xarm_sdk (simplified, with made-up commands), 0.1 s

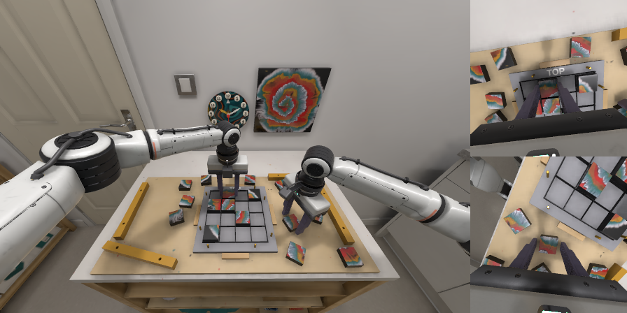R 439 -192 875, 0 0 -100, 93 37 0, 62. L 550 25 887, 0 1 -100, 1 -100 -1, 45. Base. Head 0 38. Camera 156 0 1369, 79 0 -61, 0 -100 0
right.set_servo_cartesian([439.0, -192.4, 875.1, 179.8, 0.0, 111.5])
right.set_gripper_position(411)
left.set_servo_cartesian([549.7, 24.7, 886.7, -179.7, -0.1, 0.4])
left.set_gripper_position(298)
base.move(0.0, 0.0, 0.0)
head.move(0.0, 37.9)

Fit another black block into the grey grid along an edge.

right.set_servo_cartesian([439.1, -193.4, 875.1, 179.8, 0.0, 111.0])
right.set_gripper_position(258)
left.set_servo_cartesian([549.7, 24.5, 886.9, -179.7, 0.0, 0.4])
left.set_gripper_position(397)
head.move(-0.1, 38.0)
